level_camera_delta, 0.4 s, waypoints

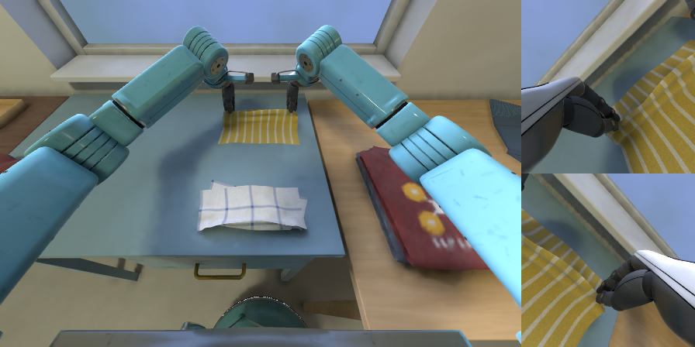R 99 355 518, 0 100 -1, -3 1 100, 0, tips 17 41 125, 22 51 126, 4 43 123. L -97 355 511, 0 100 -2, 3 -2 -100, 0, tips 14 -42 124, 22 -49 125, 2 -48 124. Base. Head 0 54. Camera 1209, 0 81 58, 100 0 0

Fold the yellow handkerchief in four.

R500500500500500500501t502531484i496477489m501494495 L500501499500500500501t506469484i496521490m503509495 E501500
